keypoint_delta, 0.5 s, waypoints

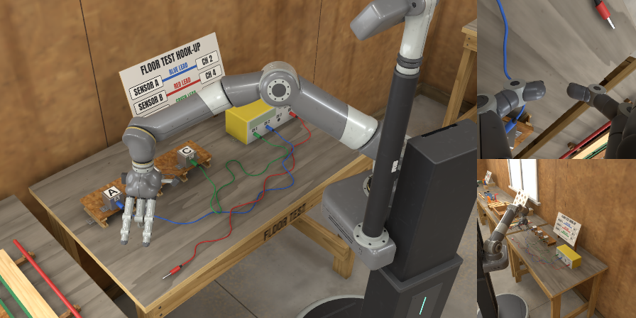R -272 1175 1152, -3 98 -19, -10 -19 -98, 27, tips 0 -26 158, 30 123 159, 0 24 160, -30 125 157. Base. Camera 1278, 0 63 77, 100 0 0

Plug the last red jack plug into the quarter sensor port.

R564513404481497534542510536t500500500i500502498m500500500r500500500 B500500500
